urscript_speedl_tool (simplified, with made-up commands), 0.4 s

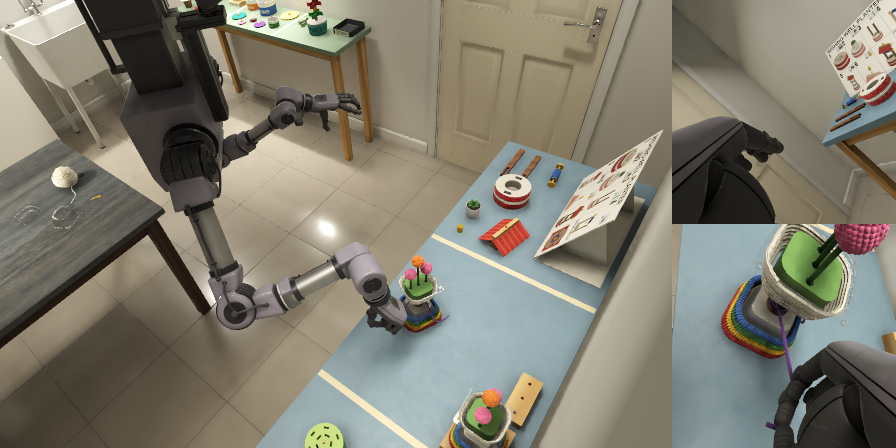R -20 1052 599, -40 90 -18, 90 42 13, 0, tips 16 39 109, 21 51 110, 5 45 64, -12 42 57, -28 40 52. L -93 931 1374, 46 87 19, -88 47 -1, 96, tips 15 22 118, 27 -115 120, 5 -117 119, -17 -116 115, -42 -112 96. Base. Camera 1151, -9 73 68, 99 13 0

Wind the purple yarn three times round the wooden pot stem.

right: speedl(in_tool([-0.129, 0.177, -0.065, -0.08, 0.06, -0.01]), a=5)
right: rq_move(255)
right: set_thumb([0.000, 0.000, 0.000])
right: set_index([0.000, 0.000, 0.000])
right: set_middle([0.000, 0.000, 0.000])
right: set_ring([0.000, 0.000, 0.000])
right: set_little([0.000, 0.000, 0.000])
left: speedl(in_tool([0.000, 0.000, 0.000, 0.00, 0.00, 0.00]), a=5)
left: rq_move(0)
left: set_thumb([0.000, 0.000, 0.000])
left: set_index([0.000, 0.000, 0.000])
left: set_middle([0.000, 0.000, 0.000])
left: set_ring([0.000, 0.000, 0.000])
left: set_little([0.000, 0.000, 0.000])
set_base([0.000, 0.000, 0.000])
